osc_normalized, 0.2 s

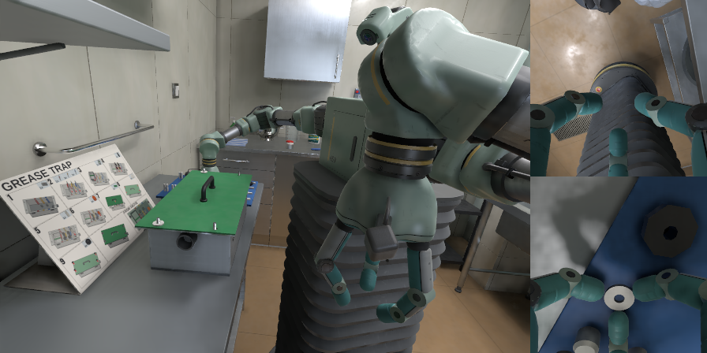R 429 -494 9, 0 0 -100, -28 -96 0, 28, tips 0 -22 132, 19 11 132, -19 11 132. L 287 408 275, 0 0 -100, 99 -17 0, 34, tips 0 25 147, 21 -13 146, -22 -13 147. Base. Camera 469 618 492, -24 -92 -32, -97 23 7

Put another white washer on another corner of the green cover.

[0.000, -0.002, -0.002, 0.000, 0.000, 0.000, 0.71, 0.000, 0.013, 0.000, -0.016, -0.007, -0.001, 0.016, -0.007, -0.001, 0.000, 0.000, 0.000, 0.000, 0.000, 0.000, 0.52, 0.000, 0.000, 0.000, 0.000, 0.000, 0.000, 0.000, 0.000, 0.000, 0.000, 0.000, 0.000]
